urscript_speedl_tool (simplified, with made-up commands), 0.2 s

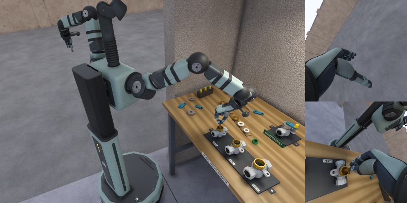R 302 695 764, 0 100 -1, -94 1 35, 0, tips 13 35 105, 20 45 106, 6 43 106, -8 34 55. L -648 506 1458, -2 100 2, 42 3 -91, 81, tips 13 10 103, 18 -89 104, 3 -89 105, -11 -90 102. Base. Camera 810, -4 58 81, 100 7 0

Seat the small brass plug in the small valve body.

right: speedl(in_tool([-0.004, 0.001, 0.017, 0.00, 0.00, 0.00]), a=5)
right: rq_move(255)
right: set_thumb([0.001, 0.020, -0.008])
right: set_index([-0.004, 0.005, -0.007])
right: set_middle([-0.004, -0.009, -0.002])
right: set_ring([0.000, 0.000, -0.005])
left: speedl(in_tool([0.000, 0.000, 0.000, 0.00, 0.00, 0.00]), a=5)
left: rq_move(0)
left: set_thumb([0.000, 0.000, 0.000])
left: set_index([0.000, 0.000, 0.000])
left: set_middle([0.000, 0.000, 0.000])
left: set_ring([0.000, 0.000, 0.000])
set_base([0.000, 0.000, 0.00])
